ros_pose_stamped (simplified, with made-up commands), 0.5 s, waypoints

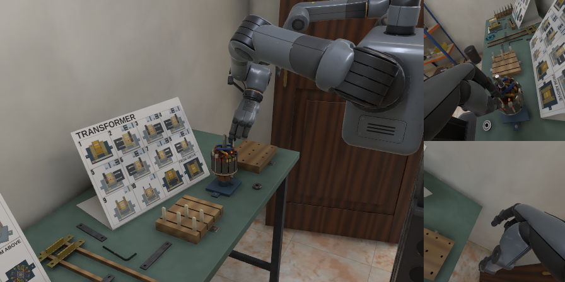R 499 -389 317, 0 0 -100, 99 -15 0, 50, tips 16 1 124, 28 91 126, 6 44 75, -13 40 66. L 484 -53 171, 26 4 -97, 27 -96 4, 0, tips 16 -39 123, 24 -53 125, 6 -45 64, -14 -43 57. Base. Camera 16 1016 704, 41 -81 -42, -89 -46 0
right_pose: {position: {x: 0.4988, y: -0.3891, z: 0.3165}, orientation: {x: -0.759, y: -0.651, z: 0.000, w: 0.001}}
right_gripper: {position: 0.0502}
right_thumb: {thumb_x: 0.0162, thumb_y: 0.0009, thumb_z: 0.1239}
right_index: {index_x: 0.0276, index_y: 0.0913, index_z: 0.1257}
right_middle: {middle_x: 0.0056, middle_y: 0.0440, middle_z: 0.0748}
right_ring: {ring_x: -0.0131, ring_y: 0.0404, ring_z: 0.0664}
left_pose: {position: {x: 0.4838, y: -0.0528, z: 0.1714}, orientation: {x: -0.982, y: -0.136, z: -0.131, w: 0.000}}
left_gripper: {position: 0.0000}
left_thumb: {thumb_x: 0.0165, thumb_y: -0.0390, thumb_z: 0.1235}
left_index: {index_x: 0.0240, index_y: -0.0535, index_z: 0.1250}
left_middle: {middle_x: 0.0056, middle_y: -0.0450, middle_z: 0.0636}
left_ring: {ring_x: -0.0135, ring_y: -0.0425, ring_z: 0.0568}
base: {forward: 0.0000, left: 0.0000, turn_left: 0.000}

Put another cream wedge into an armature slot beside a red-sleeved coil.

right_pose: {position: {x: 0.4988, y: -0.3890, z: 0.3165}, orientation: {x: -0.759, y: -0.651, z: 0.000, w: 0.001}}
right_gripper: {position: 0.0500}
right_thumb: {thumb_x: 0.0163, thumb_y: 0.0013, thumb_z: 0.1239}
right_index: {index_x: 0.0275, index_y: 0.0915, index_z: 0.1256}
right_middle: {middle_x: 0.0056, middle_y: 0.0441, middle_z: 0.0748}
right_ring: {ring_x: -0.0132, ring_y: 0.0401, ring_z: 0.0662}
left_pose: {position: {x: 0.4839, y: -0.0521, z: 0.1691}, orientation: {x: -0.982, y: -0.136, z: -0.131, w: 0.000}}
left_thumb: {thumb_x: 0.0165, thumb_y: -0.0400, thumb_z: 0.1235}
left_index: {index_x: 0.0240, index_y: -0.0525, index_z: 0.1250}
left_ring: {ring_x: -0.0134, ring_y: -0.0425, ring_z: 0.0567}
